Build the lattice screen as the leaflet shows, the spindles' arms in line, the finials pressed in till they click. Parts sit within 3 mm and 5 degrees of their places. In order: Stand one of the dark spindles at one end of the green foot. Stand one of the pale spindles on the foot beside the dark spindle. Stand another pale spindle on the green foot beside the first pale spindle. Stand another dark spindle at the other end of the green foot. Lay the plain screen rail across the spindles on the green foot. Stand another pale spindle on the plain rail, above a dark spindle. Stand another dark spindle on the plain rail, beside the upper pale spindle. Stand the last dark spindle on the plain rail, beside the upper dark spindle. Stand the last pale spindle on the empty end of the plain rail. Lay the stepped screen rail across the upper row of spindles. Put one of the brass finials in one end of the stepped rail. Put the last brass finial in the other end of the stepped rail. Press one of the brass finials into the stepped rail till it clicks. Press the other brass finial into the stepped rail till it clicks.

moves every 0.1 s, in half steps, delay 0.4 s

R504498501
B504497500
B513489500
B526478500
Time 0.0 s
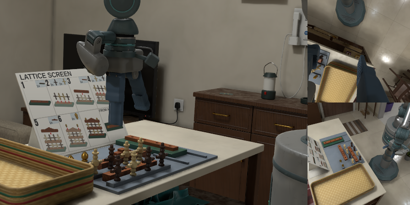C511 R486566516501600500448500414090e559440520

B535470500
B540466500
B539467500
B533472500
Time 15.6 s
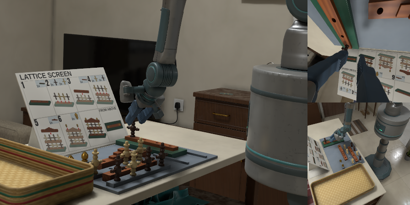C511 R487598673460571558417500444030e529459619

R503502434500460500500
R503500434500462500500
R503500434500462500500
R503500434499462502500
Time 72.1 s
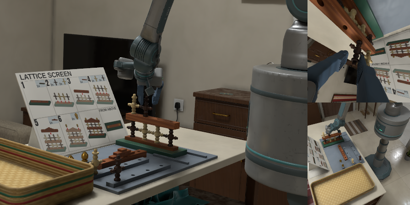C511 R498582690500574567400500500030e531449616

R488508424500462500500
R491516421500462500500
R493520420500462500500
R492522417500462500500
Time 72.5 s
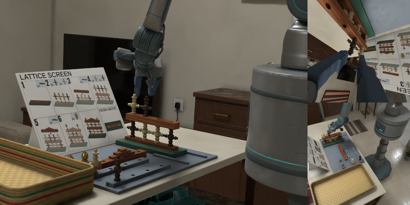C511 R494573681489573567401500484030e533440610

R495522416499462502500
R495522416497462501500
R494522418498462499500
R494520418500462500500
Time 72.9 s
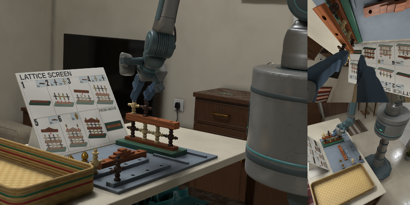C511 R491577662469573561411500454030e531438606

R496520418499462502500
R496522417499460502500
R496522417500460500500
R496522418500462500500
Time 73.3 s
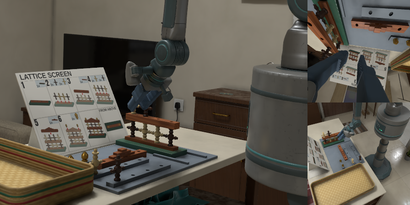C511 R489582646456574551425500434030e529439605

R496522417500462500500
R496522417499462502500
R496522417499460502500
R496520417499460502500
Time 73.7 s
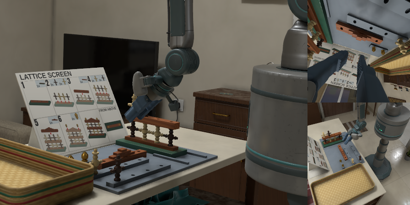C511 R488587629443573536446500416030e526444604

R498520417500462500500
R498522417500462500500
R500522418500462500500
R499520422497464501500
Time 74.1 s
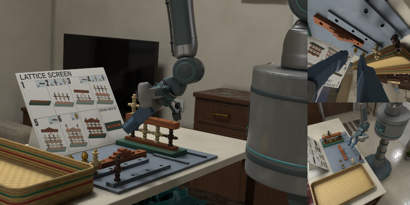C511 R487592611434573519472500404030e522450603

R500516432497468501500
R501512452500476500500
R501506471500486500500
R503500486
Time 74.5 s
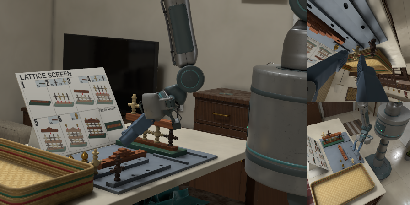C511 R486597593432573500499500400030e517455600

hold
R502498501
hold
R496508501
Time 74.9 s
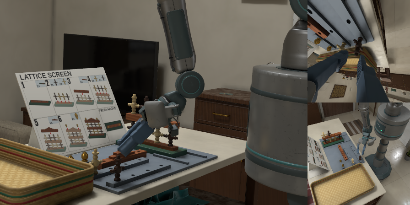C511 R486600582433573488517500401030e514459597

R485526499
R479536499
R478532501500498500500
R485518501
